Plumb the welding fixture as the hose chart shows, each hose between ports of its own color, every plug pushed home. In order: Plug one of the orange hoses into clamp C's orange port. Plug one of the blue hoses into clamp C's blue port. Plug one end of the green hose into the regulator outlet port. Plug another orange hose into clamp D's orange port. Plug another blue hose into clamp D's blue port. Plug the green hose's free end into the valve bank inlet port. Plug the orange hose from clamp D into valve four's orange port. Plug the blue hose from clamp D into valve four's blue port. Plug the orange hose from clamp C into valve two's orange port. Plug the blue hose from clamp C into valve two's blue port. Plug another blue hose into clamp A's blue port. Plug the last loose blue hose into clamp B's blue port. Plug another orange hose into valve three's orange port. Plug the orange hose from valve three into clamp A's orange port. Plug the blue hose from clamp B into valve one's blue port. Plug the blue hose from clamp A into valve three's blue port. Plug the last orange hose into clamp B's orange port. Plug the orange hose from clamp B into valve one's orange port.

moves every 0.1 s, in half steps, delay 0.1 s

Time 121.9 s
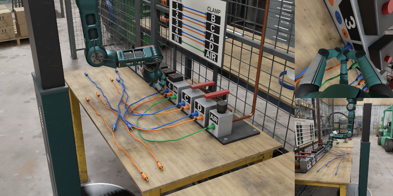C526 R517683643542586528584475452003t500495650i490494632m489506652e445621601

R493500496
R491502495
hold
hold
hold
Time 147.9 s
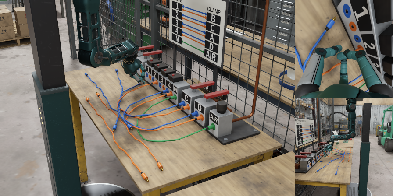C526 R492683675547584527579473446010t500486653i490494633m488507652e440621597

R474466488
R467460484
R469464485
R476472489
R485482494499500502500
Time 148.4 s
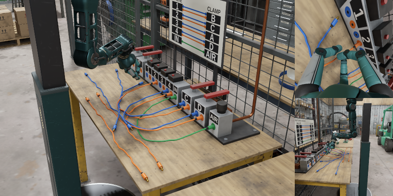C526 R486675672547584527579473446010t500486653i490494633m488507652e437621591

R491490495
hold
R498498499
hold
hold
R499486502
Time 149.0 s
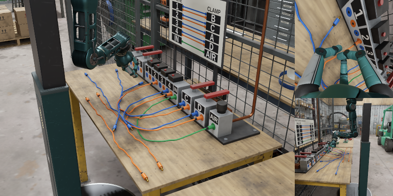C526 R483672671547584527580473446010t500486653i490494633m488507652e436620589

R501468504
R501448504500498500500
R499436504
R498428506500498500500
R500428506498496499500
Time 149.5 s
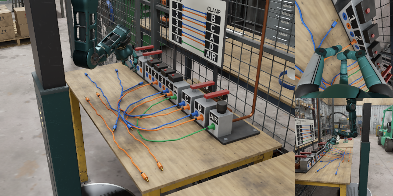C526 R483662671547584528580473446010t500486653i490494633m488507652e437621590

R500434506
R501446504500498500500
R501460504
R499474502
R499486502
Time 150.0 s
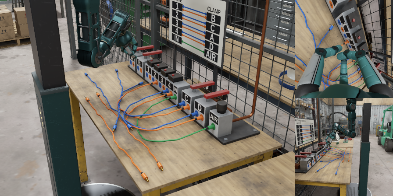C526 R483646673546584529581473448010t500486653i490494633m488507652e440621596

hold
hold
hold
R500504500
R500514500e500514500
R500528500e501530502
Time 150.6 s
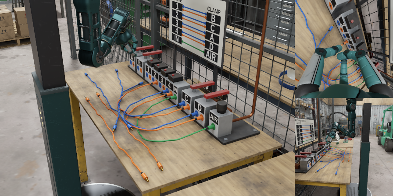C526 R483644673546584529581473448010t500486653i490494633m488507652e441621597

R500542500e500540500
R500550500e497542495
R500550500e497542495
R500544500e500542500
R500542500e500542500
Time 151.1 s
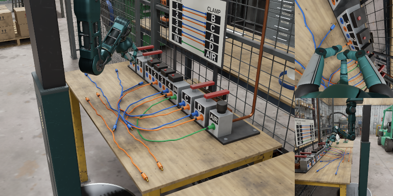C526 R483656673546584529581473448010t500486653i490494633m488507652e441631596

R500540500e500542500
R500542500e500542500
R500542500e500542500
R500540500e500542500
R500538500e501542502
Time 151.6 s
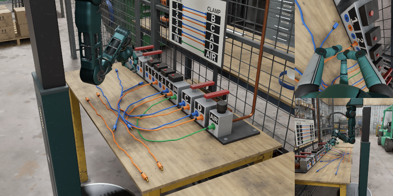C526 R483667673546584529581473448010t500486653i490494633m488507652e441643596

R500532500e503542505
R500522500e503534505
hold
hold
hold
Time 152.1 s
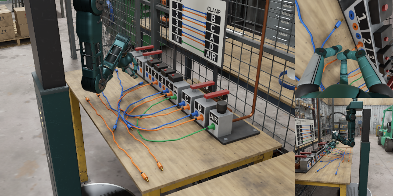C526 R483674673546584529581473448010t500486653i490494633m488507652e441652597

hold
hold
R498504514500492500500
R495510532500484500500
R493528546500478500500
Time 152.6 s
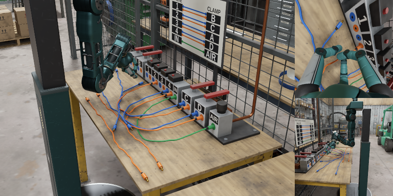C526 R482675675545584531583473452010t500486653i490494633m488507652e441651598

R492546550500476500500
R492548541500480500500
R496540528500486500500
R499528516500492500500
R502516509
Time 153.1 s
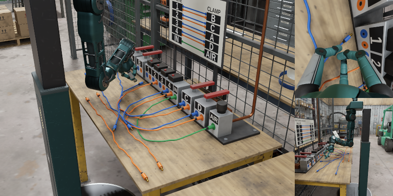C526 R481685686539584537590472466010t500486653i490494633m488507652e444651603

R501506502
hold
hold
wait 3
R507504506500498500500
R515510513502496501500
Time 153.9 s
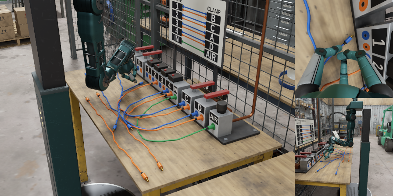C526 R481686686539584537590473467010t500486653i490494633m488507652e444651603

R520516518502496501500
R520522516500496500500
R517528513500496500500
R510532509
R505524506
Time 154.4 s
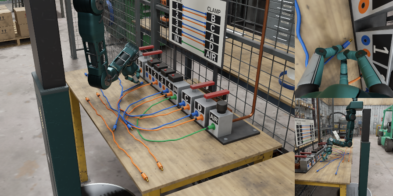C526 R485692690538584539592473470010t500486653i490494633m488507652e447651607

R502514501
hold
Rt500498501
Rt500497502m499500501
hold
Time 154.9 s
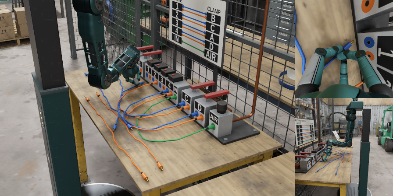C526 R486694691538583540592473470009t500487652i490494633m488507652e447651607

Rt500508499m509495497
Rt500527485m519489487
Rm517490488
Rt500522486
Rt500520487
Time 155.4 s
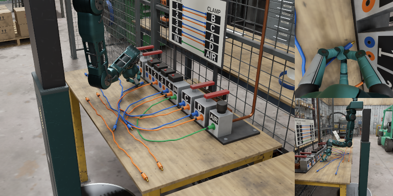C526 R486694691537584540592473470004t500492651i490494633m490506651e447651607

hold
hold
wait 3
R491498489
R483488478
R482468470500506500500
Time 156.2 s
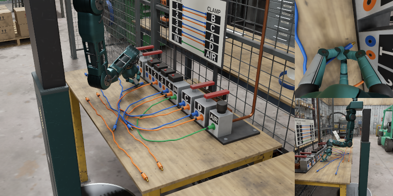C526 R485694690537584540592473470004t500493651i490494633m489506651e446651606

R489450466500512500500
R503442461500520500500
R519446462500526500500
R528466462498526499500
R528486467498524499500
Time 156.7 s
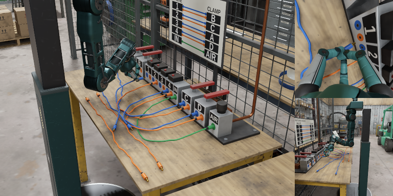C526 R486681680543584534586473456004t500493651i490494633m489506651e443652601

R528506477500520500500
R524518488500512500500
R516516494500506500500
R510508501
R504504501
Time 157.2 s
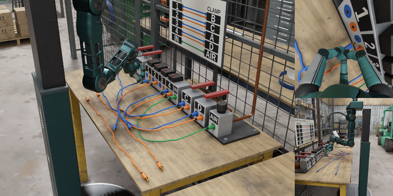C526 R492683675547584527580473446004t500493651i490494633m489506651e442651599

hold
hold
R500500500
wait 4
R507500504498492501500
R514500508496484505500
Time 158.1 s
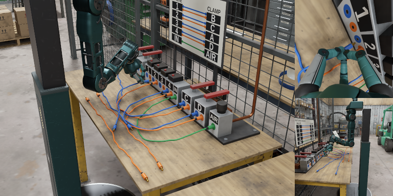C526 R492684675547584527580473446004t500493651i490494633m489506651e442651599

R516500509
R515500506499496502500
R515500506
R513500506
R514498508
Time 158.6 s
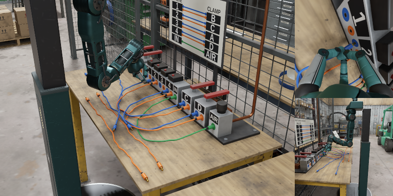C526 R496684677543585530584475452004t500493651i490494633m489506651e446651604

R518496509
R524496511
R526498512
R531494515
R535494516
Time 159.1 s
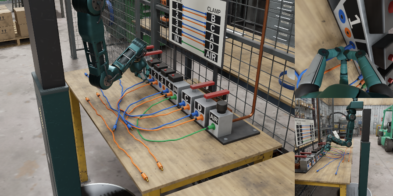C526 R498683679542586529585475453005t500493651i490494633m489507652e449651607

R531496515
R523494513501500496500
R516494509
R507496504
R498498499
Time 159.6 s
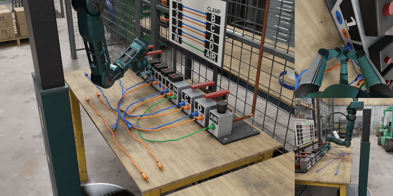C526 R500683679541587528585475453004t500495650i490494632m489506651e450651609

R492500498
R492500498
R492500498
hold
hold
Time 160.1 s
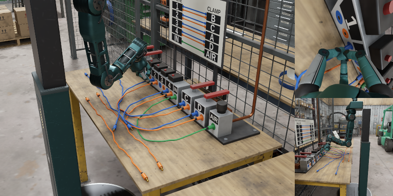C526 R500683679543585529584474452003t500495650i490494632m489506651e448651607

Rt500496502m498501500
Rt500491503m496502500
Rm495503500
hold
Rm500500501
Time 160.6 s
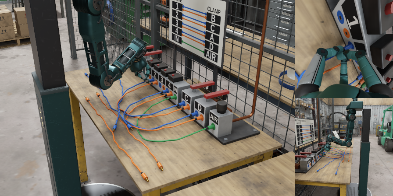C526 R499683679543585529584474452010t500488652i490494633m487508651e448651606

Rm502499501
hold
R501500498
Rm501499500
R500500500
